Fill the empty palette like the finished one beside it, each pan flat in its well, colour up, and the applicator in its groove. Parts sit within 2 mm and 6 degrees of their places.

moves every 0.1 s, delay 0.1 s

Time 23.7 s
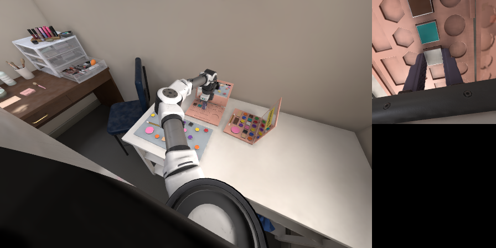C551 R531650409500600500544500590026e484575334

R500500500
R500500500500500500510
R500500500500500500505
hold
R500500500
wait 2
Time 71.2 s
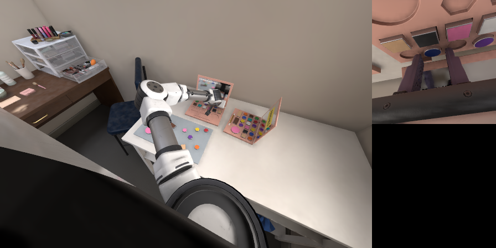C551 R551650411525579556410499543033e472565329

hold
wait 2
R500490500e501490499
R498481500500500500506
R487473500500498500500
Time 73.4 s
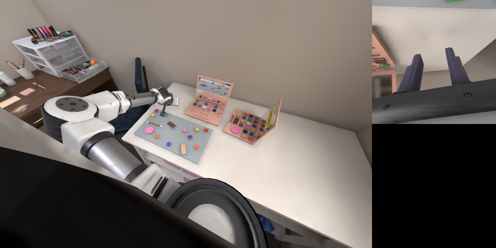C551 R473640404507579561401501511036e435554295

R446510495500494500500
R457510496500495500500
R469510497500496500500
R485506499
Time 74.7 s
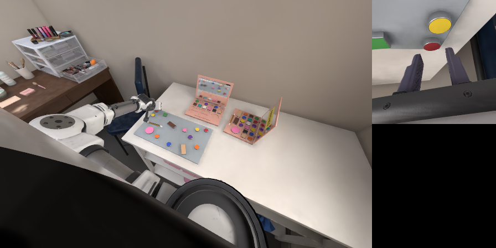C551 R447647401501579562400500501036e429560288

hold
hold
R500500500500500500488
hold
hold
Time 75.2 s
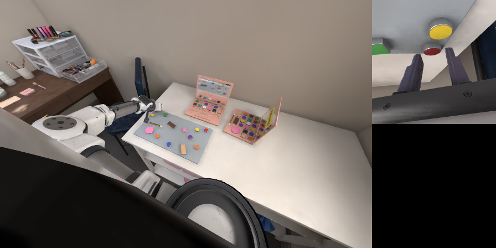C551 R447649401501579562400500501036e429561288

hold
R500500500500500500497
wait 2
R500490500500500500495
R502481500
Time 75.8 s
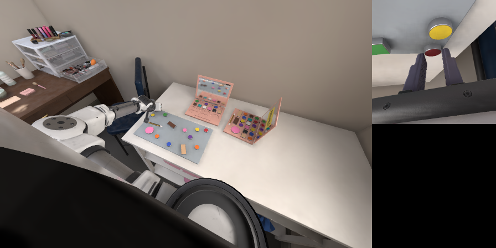C551 R447649401501579562400500501025e429561288

R513473503500504500500e505480501
R527473507500507500500e508482507
R542481512500509500500
R552491514500508500500
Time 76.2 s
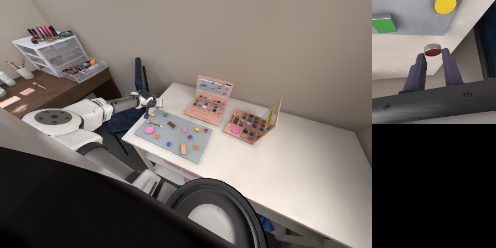C551 R452640403504579562400500506025e430555288

R556498515500508500500
R557499515500508500500e518502528
R556500515500508500500e520501528
R556501515500508500500e521503528
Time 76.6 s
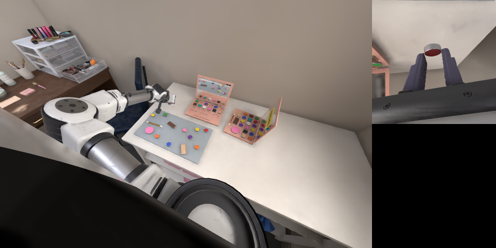C551 R474638409511579561401500517025e436555298

R556503514500508500500e522507528
R557504514500508500500e523508527
R556504514500508500500e525511528
R556506514500508500500e527510527
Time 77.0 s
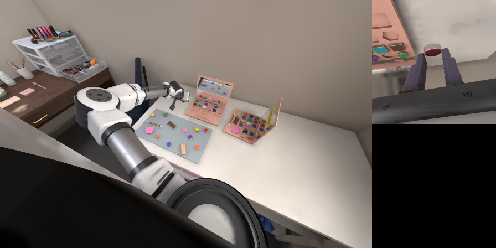C551 R497639415517579559404500528025e445557309

R555508514500508500500
R553511514500508500500
R543511511500506500500
R530510508501505500500
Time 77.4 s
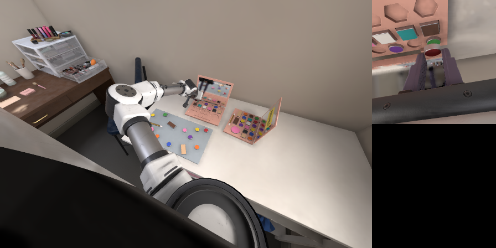C551 R519642421524579556408500539025e457562320

R515505504
hold
hold
hold
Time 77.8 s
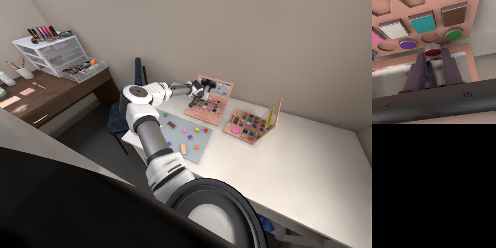C551 R527644423526579556410500543025e461566324

hold
R500505498499500501500
R499510497
R500511497e503500502
R500508499e502500501
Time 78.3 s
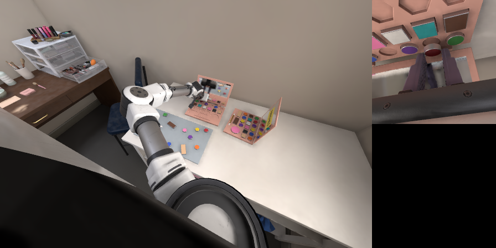C551 R527647422526579555410499543025e461567324

R500504500
hold
hold
hold
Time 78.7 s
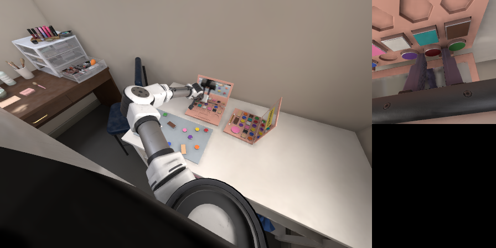C551 R527648422526579555410499543025e462567324

R500499500500500501510
R500500500500500501505
R501500500500500500500
hold
hold
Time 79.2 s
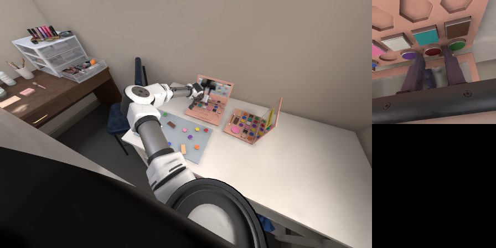C551 R527648422525579555410499543030e462566324

hold
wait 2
R500491500
R497481499500499500506
R485473495500496500500
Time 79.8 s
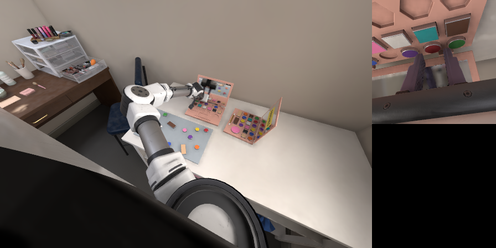C551 R527646422525579555410499543030e462566324

R470473490500494499500
R455481485500492499500e472479476
R446491481500492499500e469482472
R443498479500492500500e469486470
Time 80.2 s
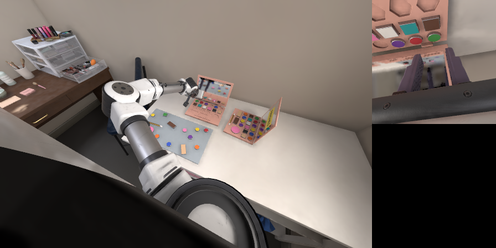C551 R514637418521579557406500534036e454559318

R442500479500492500500e470489468
R442501479500492500500e472492468
R442502479500492500500e474493467
R442504479500492500500e476496468
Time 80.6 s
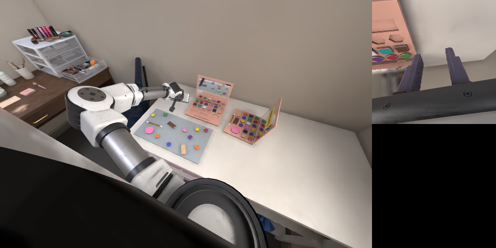C551 R490637409514579560403500524036e442554305

R442505479500492500500e478496467
R442505479500492500500e480497468
R442506479500492500500e482499469
R443509480500492500500e484500471
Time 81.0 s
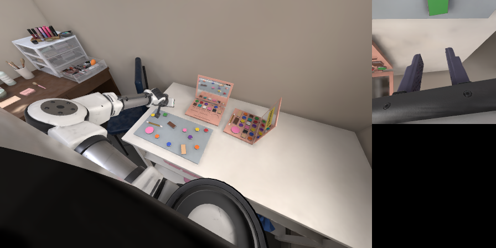C551 R467639400508579561401500513036e433552292

R445511480500492500500
R455512484500494500500
R467510488500495500500
R482507494
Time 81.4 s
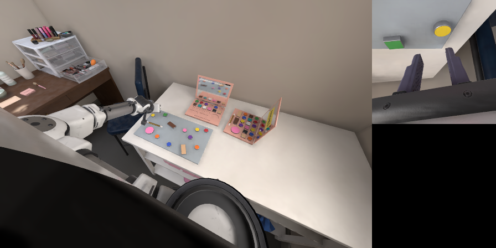C551 R447644392502579562400500503036e427553281

hold
hold
hold
R499505500
R498509499
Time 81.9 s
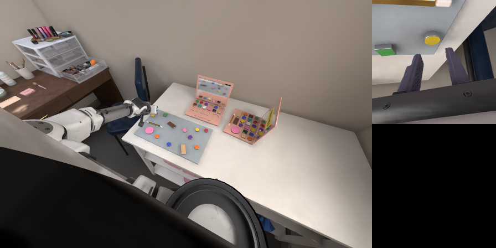C551 R443645391501579562400500501036e426554279

R498512499
R500510500
R500506500
hold
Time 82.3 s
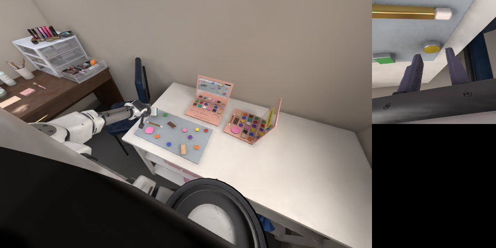C551 R443649391501579561400500501036e426557279

hold
R500500500500500500488
hold
hold
hold
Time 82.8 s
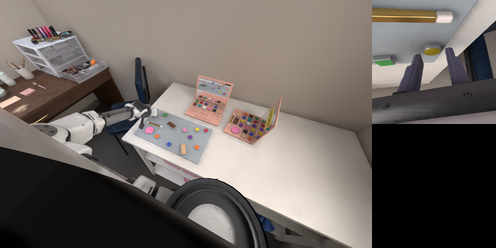C551 R443649391501579562400500501031e426558280

R500500500500500500497
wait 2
R500491500500500500495
R502481501
R513473503500503500500
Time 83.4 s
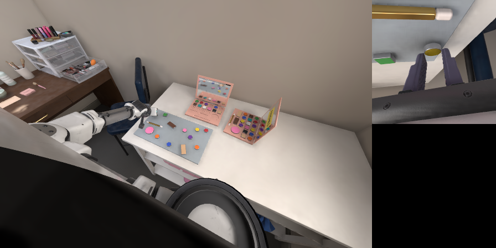C551 R443647391501579562400500501025e426557279

R527473506500506500500
R541481509500507500500
R551491512500506500500e512493521
R556498513500506500500
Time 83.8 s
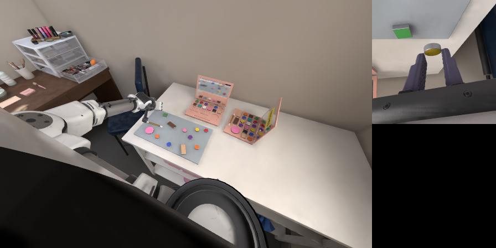C551 R455638394505579561400500508025e428550281

R556499514500507500500
R555499513500507500500
R555499513500506500500
R556500512500506500500
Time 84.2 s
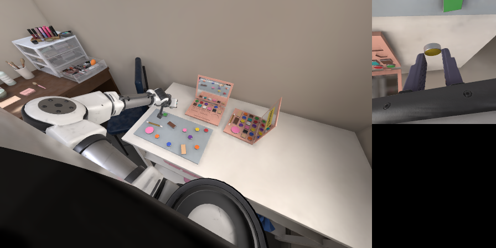C551 R477638399510579561402500517025e434551292

R556501513500507500500e520505530
R555502513500507499500e522505530
R555503512500506500500
R555504512500506500500
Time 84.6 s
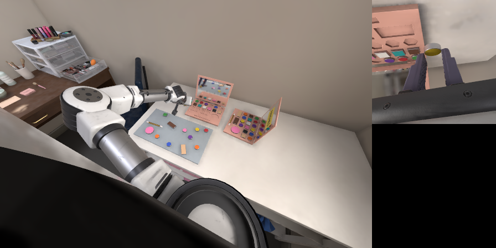C551 R500638405516579559404500526025e441553304

R555504513501507500500
R555504513500507500500
R554505512500506500500
R554507512500506500500
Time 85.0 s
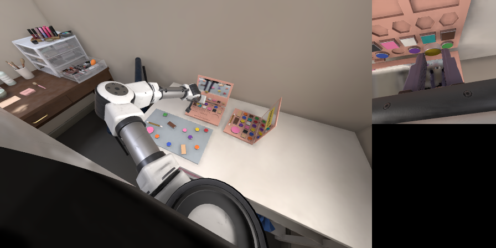C551 R522640410521579557406500535025e452557315

R551510511500506500500e533511524
R542510509500505500500
R530509507500503500500
R515505504
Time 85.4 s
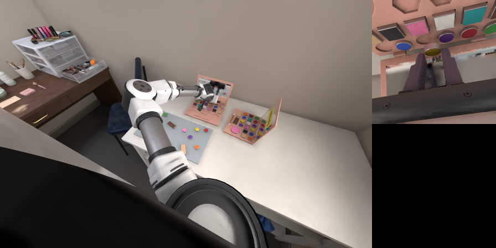C551 R541643415525579556409500542025e465562325

hold
R499500500501501500500
hold
R500500500500500500500
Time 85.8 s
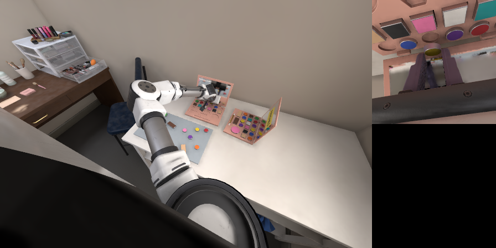C551 R543644415526579556410500543025e467563327

R500502499
R499507498500500501500
R499511498
R500510499
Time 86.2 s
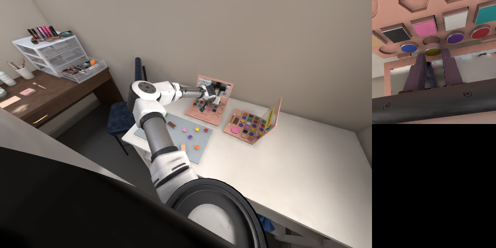C551 R543646415526579556410499543025e467564327

R500506500
hold
R500501500
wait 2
R500500500500500501510
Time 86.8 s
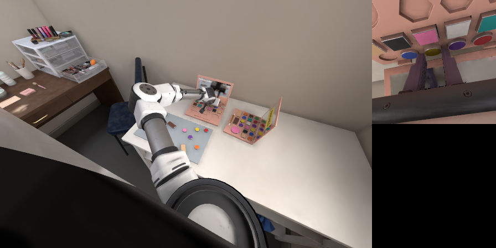C551 R543649415526579556410499543025e467566327

R500500500500500501505
hold
hold
hold
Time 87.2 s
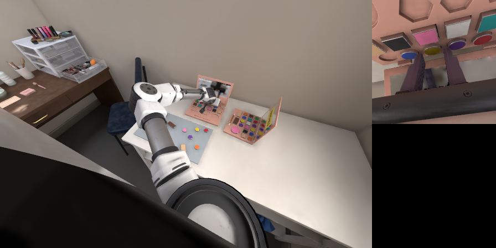C551 R543649415525579556410498543030e468566327

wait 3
R500491500
R499481498500498499506
R494472487500490499500
R487472473500482498500e487475488
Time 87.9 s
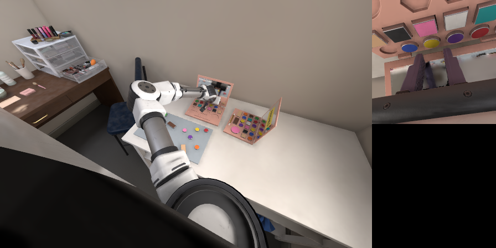C551 R543644414524579556409499541030e467564327

R483480458500477499500e484477486
R479490449500476499500e482484485
R478498443500477499500e484491487
R478500442500477500500e486493489
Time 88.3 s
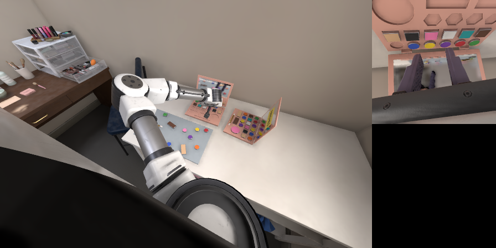C551 R536637396507579561401500511036e461555321

R478501442500477500500e491494492
R478502442499477500500
R477504441499476500500
R477505441499476500500
